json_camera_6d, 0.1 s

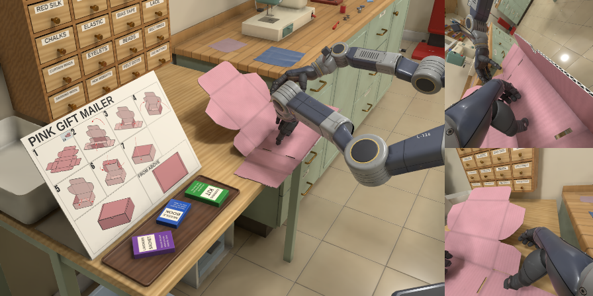R 221 -175 1592, -40 91 -6, -86 -36 36, 88, tips 15 -5 124, 21 98 125, 4 98 126, -13 99 122, -27 97 106. L 188 -34 1418, -25 71 66, -50 49 -72, 47, tips 14 -19 124, 19 -80 125, 4 -82 125, -12 -83 122, -28 -85 109. Base. Camera 1554, 0 -84 -54
{"right": {"position": [0.221, -0.175, 1.592], "rotation": [-0.307, -0.200, -0.931, -0.862, -0.356, 0.360], "gripper": 0.088, "thumb": [0.015, -0.005, 0.124], "index": [0.021, 0.098, 0.125], "middle": [0.004, 0.098, 0.126], "ring": [-0.013, 0.099, 0.122], "little": [-0.027, 0.097, 0.106]}, "left": {"position": [0.188, -0.034, 1.418], "rotation": [0.827, 0.511, -0.233, -0.502, 0.485, -0.716], "gripper": 0.047, "thumb": [0.014, -0.019, 0.124], "index": [0.019, -0.080, 0.125], "middle": [0.004, -0.082, 0.125], "ring": [-0.012, -0.083, 0.122], "little": [-0.028, -0.085, 0.109]}, "base": [0.000, 0.000, 0.000]}

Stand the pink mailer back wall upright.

{"right": {"position": [0.211, -0.146, 1.571], "rotation": [-0.312, -0.194, -0.930, -0.860, -0.360, 0.363], "gripper": 0.088, "thumb": [0.015, -0.004, 0.124], "index": [0.021, 0.098, 0.126], "middle": [0.004, 0.098, 0.126], "ring": [-0.012, 0.099, 0.122], "little": [-0.028, 0.098, 0.105]}, "left": {"position": [0.186, -0.020, 1.422], "rotation": [0.826, 0.507, -0.246, -0.502, 0.465, -0.729], "gripper": 0.054, "thumb": [0.015, -0.013, 0.125], "index": [0.021, -0.081, 0.125], "middle": [0.004, -0.081, 0.125], "ring": [-0.012, -0.083, 0.122], "little": [-0.028, -0.086, 0.110]}, "base": [0.000, 0.000, 0.000]}
